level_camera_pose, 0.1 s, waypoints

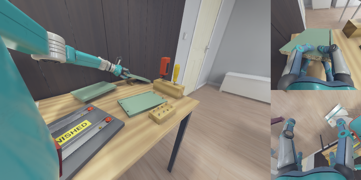R 482 -239 -259, 0 100 0, -70 0 72, 126, tips 0 -73 123, 72 0 123, 0 72 123, -72 0 123. L -60 207 715, 77 47 43, 64 -62 -45, 21, tips 0 14 121, 15 0 121, 0 -20 122, -18 0 122. Base. Head 46 26. Camera 290, 0 43 90, 100 0 0
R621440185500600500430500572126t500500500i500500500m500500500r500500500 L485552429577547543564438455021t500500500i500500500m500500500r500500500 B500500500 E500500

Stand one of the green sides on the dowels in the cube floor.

L487541430577548543564438455006t500481487i471499478m500534476r532499478 E496500
